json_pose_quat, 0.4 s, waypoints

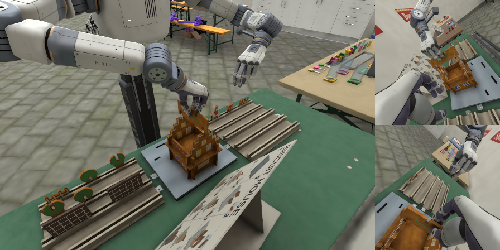R 490 -41 249, 1 2 -100, 2 100 2, 2, tips 15 36 124, 24 53 126, 6 54 125, -10 43 56, -22 42 51. L 478 199 274, 6 -21 -98, -25 94 -22, 31, tips 15 -24 124, 24 -71 125, 6 -70 126, -10 -40 66, -21 -39 59. Base. Camera 914 -356 618, -64 44 -63, 59 81 -4
{"right": {"position": [0.490, -0.041, 0.249], "rotation": [0.005, 0.012, 1.000, 0.009], "gripper": 0.002, "thumb": [0.015, 0.036, 0.124], "index": [0.024, 0.053, 0.126], "middle": [0.006, 0.054, 0.125], "ring": [-0.010, 0.043, 0.056], "little": [-0.022, 0.042, 0.051]}, "left": {"position": [0.478, 0.199, 0.274], "rotation": [0.014, -0.130, 0.985, -0.111], "gripper": 0.031, "thumb": [0.015, -0.024, 0.124], "index": [0.024, -0.071, 0.125], "middle": [0.006, -0.070, 0.126], "ring": [-0.010, -0.040, 0.066], "little": [-0.021, -0.039, 0.059]}, "base": [0.000, 0.000, 0.000]}

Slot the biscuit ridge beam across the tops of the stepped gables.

{"right": {"position": [0.490, -0.042, 0.234], "rotation": [0.006, 0.018, 1.000, 0.009], "gripper": 0.000, "thumb": [0.018, 0.053, 0.118], "index": [0.021, 0.043, 0.122], "middle": [0.006, 0.047, 0.121], "little": [-0.021, 0.041, 0.051]}, "left": {"little": [-0.022, -0.039, 0.059]}}
